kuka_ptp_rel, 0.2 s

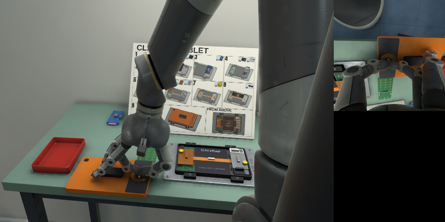R joints 5 9 12 133 0 39 -75, 447 80 20, 7 14 -99, 45 88 16, 0, tips 0 -14 158, 30 102 174, 0 8 161, -30 94 177. Torso joints 666. Base. Camera -76 219 476, 82 -33 -46, -37 -93 2

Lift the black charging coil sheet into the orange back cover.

SET_thumb({thumb_x 0.0, thumb_y -6.0, thumb_z 3.0})
SET_index({index_x 0.0, index_y -3.8, index_z 2.9})
SET_middle({middle_x 0.0, middle_y 9.0, middle_z 5.0})
